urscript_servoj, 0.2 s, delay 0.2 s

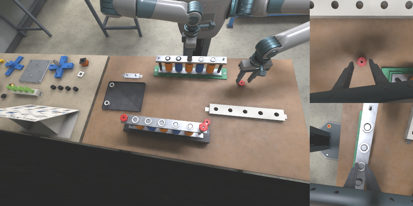R joints 129 23 -99 125 -57 76 4, 395 -42 159, 1 0 -100, 100 1 1, 22. L joints 128 53 -123 130 -75 75 78, 456 274 44, 0 0 -100, 16 -99 0, 52. Torso joints 511. Base. Camera 964 -33 844, -36 -21 -91, -17 97 -16
servoj([2.2546, 0.3993, -1.7344, 2.1738, -0.9869, 1.3297, 0.0685]) # right
rq_move(211) # right
servoj([2.2260, 0.9256, -2.1539, 2.2670, -1.3040, 1.3108, 1.3548]) # left
rq_move(152) # left
set_torso([0.511])
set_base([0.000, 0.000, 0.0000])

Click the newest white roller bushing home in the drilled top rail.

servoj([2.2592, 0.4022, -1.7245, 2.1650, -0.9719, 1.3448, 0.0600]) # right
servoj([2.2283, 0.9254, -2.1527, 2.2657, -1.3007, 1.3127, 1.3534]) # left
set_torso([0.510])
set_base([0.000, 0.000, 0.0004])
